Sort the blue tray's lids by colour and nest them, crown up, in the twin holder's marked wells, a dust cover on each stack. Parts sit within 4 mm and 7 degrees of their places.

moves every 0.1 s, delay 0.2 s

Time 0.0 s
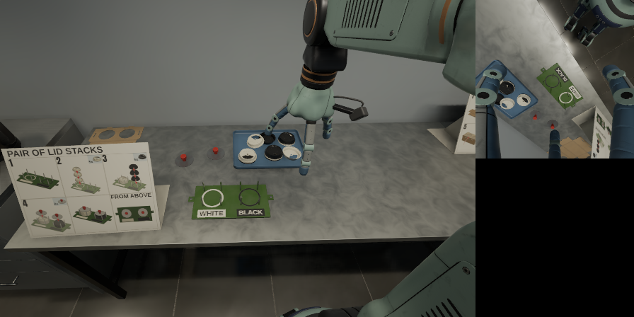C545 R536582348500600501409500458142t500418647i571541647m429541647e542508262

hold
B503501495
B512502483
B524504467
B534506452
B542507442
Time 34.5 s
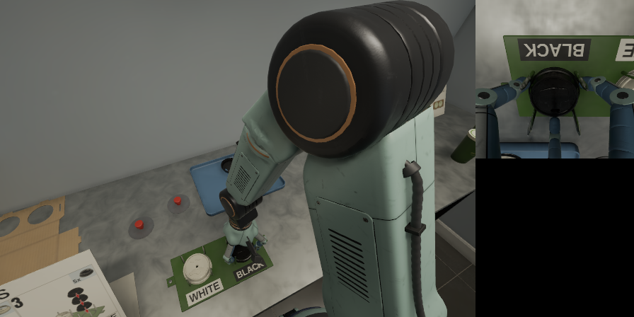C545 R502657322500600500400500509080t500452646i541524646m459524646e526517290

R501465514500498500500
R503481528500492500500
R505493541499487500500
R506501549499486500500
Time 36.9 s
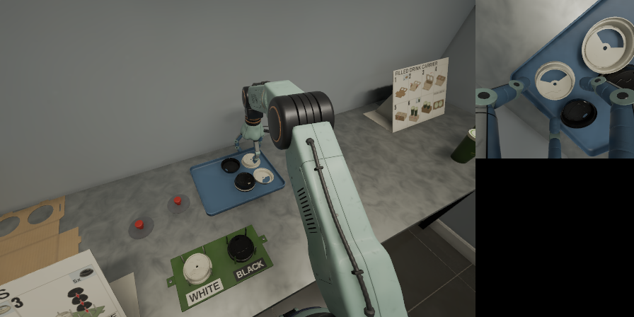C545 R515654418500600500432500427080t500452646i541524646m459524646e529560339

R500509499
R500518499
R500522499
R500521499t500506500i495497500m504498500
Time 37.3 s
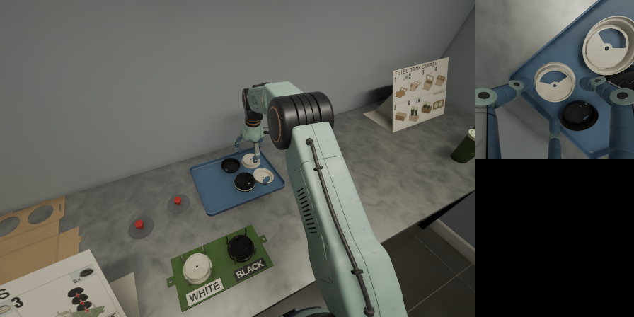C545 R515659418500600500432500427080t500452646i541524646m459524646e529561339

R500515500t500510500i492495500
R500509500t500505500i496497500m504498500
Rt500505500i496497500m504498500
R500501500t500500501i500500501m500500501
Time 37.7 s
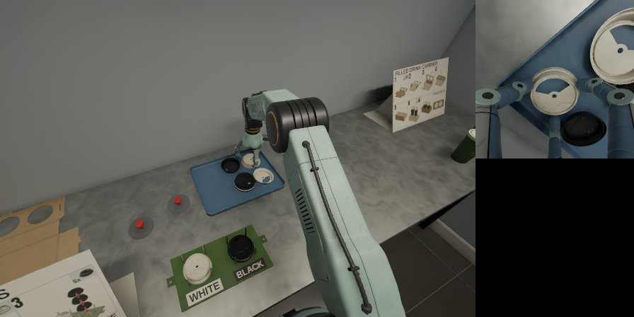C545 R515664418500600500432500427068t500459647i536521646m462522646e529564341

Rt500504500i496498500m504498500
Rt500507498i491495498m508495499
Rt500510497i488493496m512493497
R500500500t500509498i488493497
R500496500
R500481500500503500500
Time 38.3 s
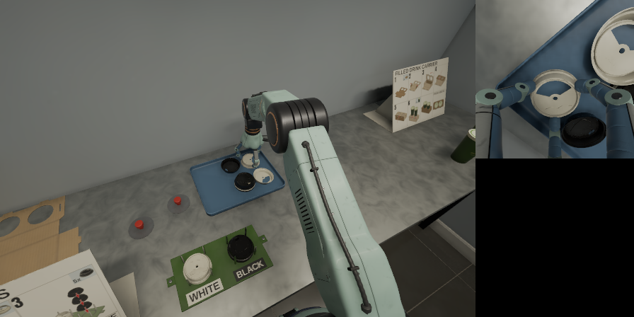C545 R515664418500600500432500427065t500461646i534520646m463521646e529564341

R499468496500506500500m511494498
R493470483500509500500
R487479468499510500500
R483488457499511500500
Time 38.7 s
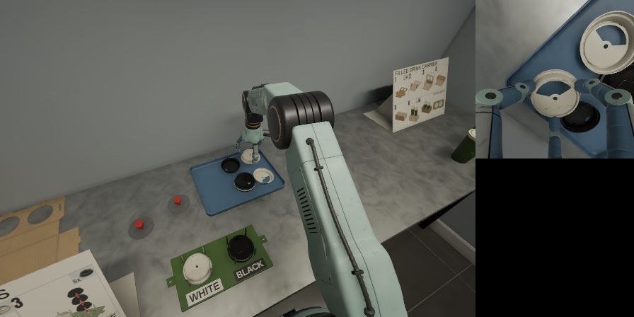C545 R513654415500600501426500433065t500461646i534520646m463521646e528556336

R480493451500511500500
R479494450500511500500
R480494449499511500500
R480495449499511500500
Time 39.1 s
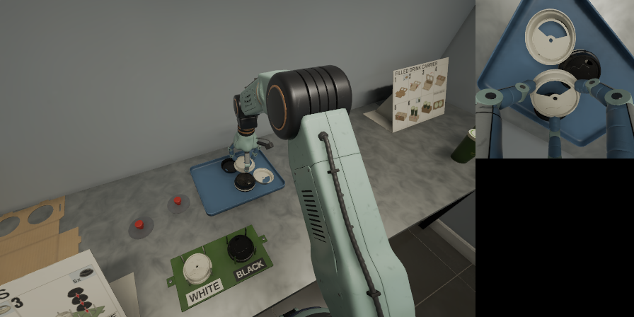C545 R504649392500600501415500448065t500461646i534520646m463521646e525540324

R480495449499511500500
R480495450499511500500
R480495450499511500500
R479495450499511500500
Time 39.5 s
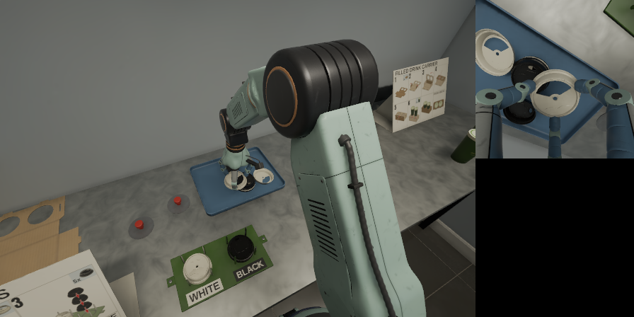C545 R496648372500600501408500461065t500461646i534520646m463521646e523529311

R479495450499511500500
R480495450499510500500
R480495450499510500500
R480495450499511500500
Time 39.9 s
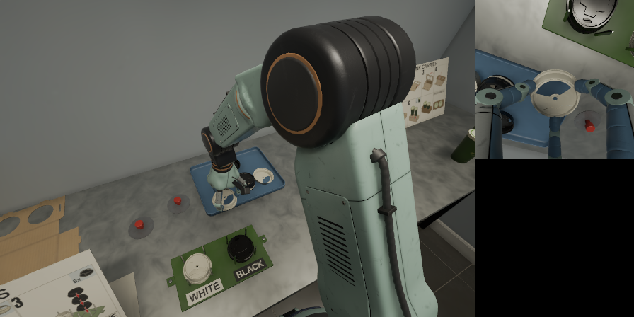C545 R486645347500600501402500479065t500461646i534520646m463521646e521522299

R479495450499511500500
R479495450499511500500
R479495450499511500500
R479496450499511500500
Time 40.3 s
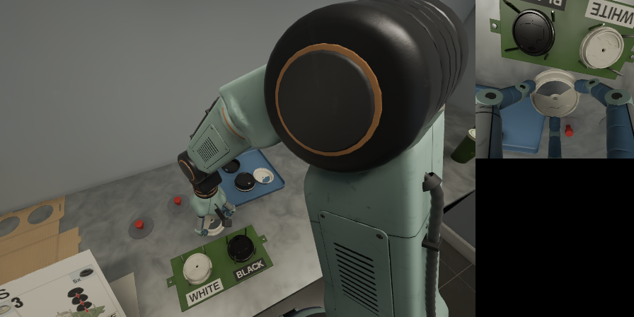C545 R477643325501600501400501496065t500461646i534520646m463521646e521517288

R481499454499510500500
R486508468499507501500
R492517482499504501500
R496522494
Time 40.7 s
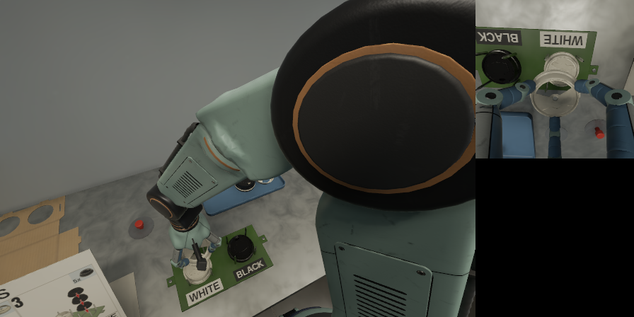C545 R470645308500600501400500509065t500461646i534520646m463521646e520515282

R499523499
R500523500
R500523500
R500519500
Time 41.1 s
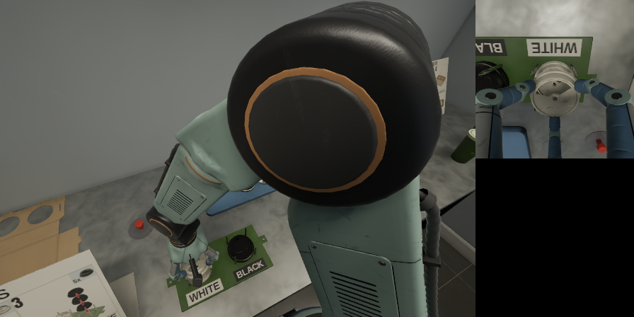C545 R470654307500600500400500509065t500461646i535520646m463521646e513519285

R500513500t500506499i492495499m508496499
R500508500t500502500i497498500m503499500
R499505500t500499500i501501500m499501500
Rt500497500i502502500m497501500
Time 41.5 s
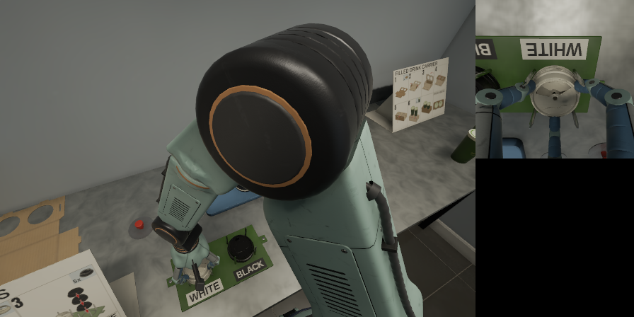C545 R470660307500600500400500509066t500460647i535520647m463521646e508522288

Rt500495500i504503500m495503500
Rt500492500i506504500m494504500
Rt500492500m496503500
Rt500497500m499500500
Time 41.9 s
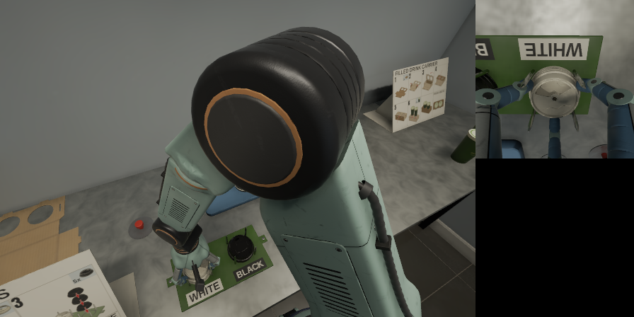C545 R470661307500600500400500509076t500455647i539523647m459524646e508522288

R501491500m501499500
R500472501
R501460503t500502500i497498500m503499500
R504460506500501500500t500501500i499500500m501500500
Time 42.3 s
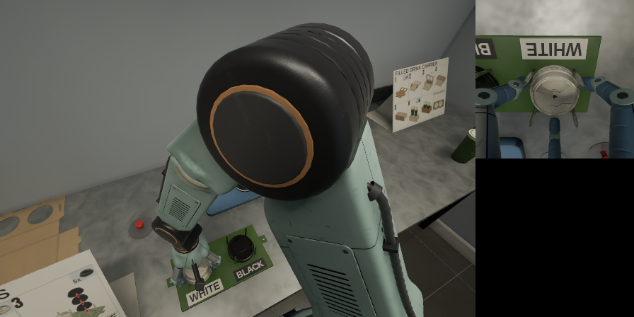C545 R470655307500600500400500509081t500451647i542524646m458524646e512520286

R509470515499503500500t500502500i498499500m502499500
R515485528499507500500t500505499i494496499m506496499
R520496539499510500500t500505500i496497500m504497500
R523501544499511501500t500502500i498499500m502499500
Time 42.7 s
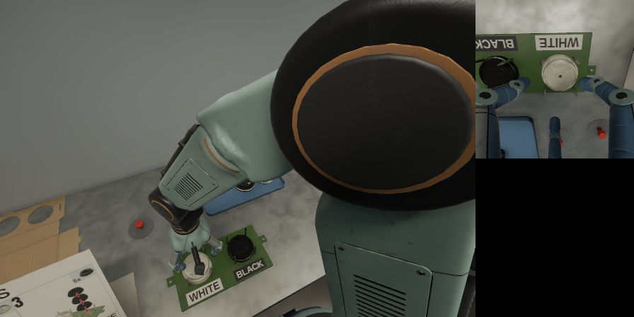C545 R475642317499600499401499517072t500455646i537522646m462522646e522515283

R525503545499511501500t500505500i494497500m506497500
R525504545499510501500t500501500i499499500m501500500
R524504546499510500500t500505499i495497499m505497499
R524503546500511500500t500501500i500500501m500500501
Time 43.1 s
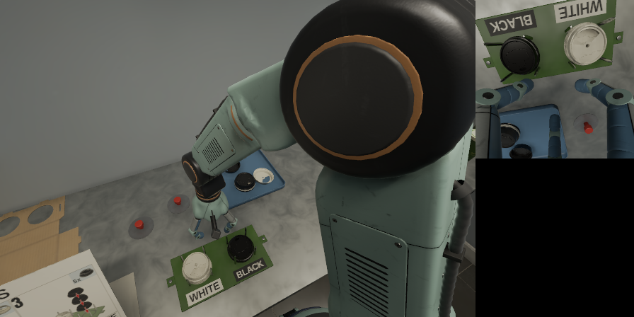C545 R484643334497600497405498531064t500459646i534520646m466520646e524517290

R525504545500511501500t500504500i495497500m505497500
R525504545500511501500i498499501m502499501
R525503546499511500500t500504500i496498500m504498500
R524503546499511500500t500504500i496498500m504498500
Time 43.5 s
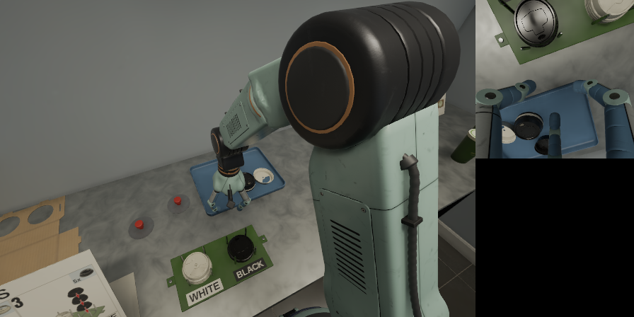C545 R496645356495600496412497548056t500463646i531518647m469518646e526521301

R524504545500511501500t500504500i496497500m504497500
R525504545500511501500t500504500i496497500m504497500
R525503545500510501500t500504500i496498500m504497500
R525504547500510501500t500504500i495498500m504498500
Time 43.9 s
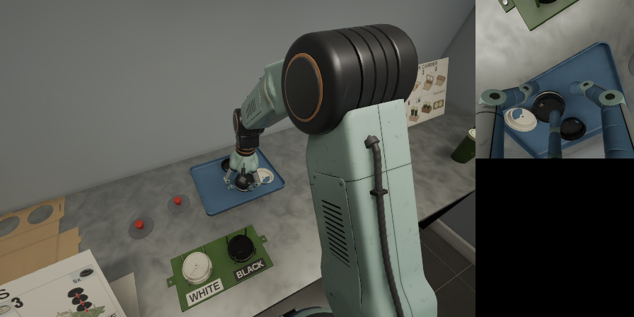C545 R506646373493600495420497560047t500467646i527515647m473516646e529528312

R525505548499511501500t500507500i496498500m504498500
R525508547499511501500t500504500i496497500m504498500
R521512540500509500500t500504500i496497500m504498500
R514516527500507500500t500504500m504498500
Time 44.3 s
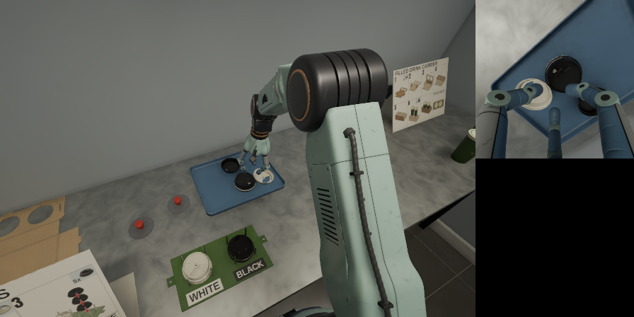C545 R517648394490599494431497572035t500474646i522513647m477513646e533539325

R506514514500504500500m503498500
R502507505501502500500t500501500i497498499m503498499
Rt500504498i492496497m507496497
Rt500501500i498499500m502499500
